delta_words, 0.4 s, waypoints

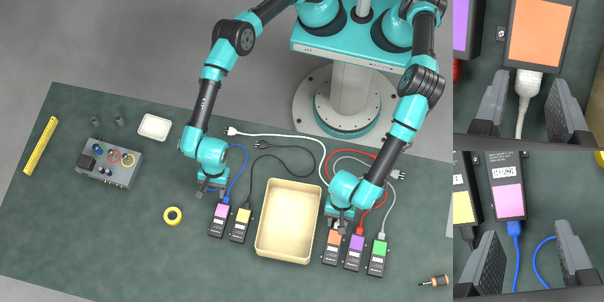R -254 1928 653, -11 93 -34, -97 -4 23, 50. L 148 2022 560, -8 94 -34, -97 1 26, 37. Camera 2053, -10 92 38, 99 11 0

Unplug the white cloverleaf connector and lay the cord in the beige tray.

R right 0 tipaway 0 L down 10 near 2 tipaway 0
